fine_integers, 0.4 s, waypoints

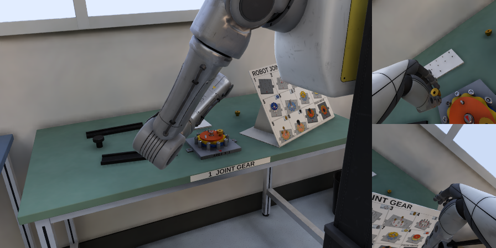R 559 -359 354, 0 0 -100, 100 0 0, 104, tips 9 -10 133, 25 112 135, 7 113 135, -11 113 131. L 560 162 95, 2 -1 -100, -100 -9 -2, 15, tips 16 -36 134, 26 -67 135, 6 -68 135, -11 -47 61. Base. Camera -458 552 514, 88 -30 -37, -35 -94 -5
55912,-35900,35365,-22207,-22203,29,10370,876,-999,13307,2489,11227,13491,651,11269,13534,-1137,11310,13134,56049,16234,9471,-23095,21153,-374,1535,1613,-3558,13370,2590,-6659,13497,631,-6768,13469,-1103,-4657,6058,0,0,0

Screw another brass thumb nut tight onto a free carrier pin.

55942,-35969,35320,-22208,-22206,12,10370,877,-993,13308,2491,11221,13493,655,11266,13535,-1140,11305,13136,53049,11559,8657,-26942,15713,-258,66,1514,-5266,12770,2375,-5825,13226,675,-5903,13184,-1102,-4664,6060,-3,-1,-2
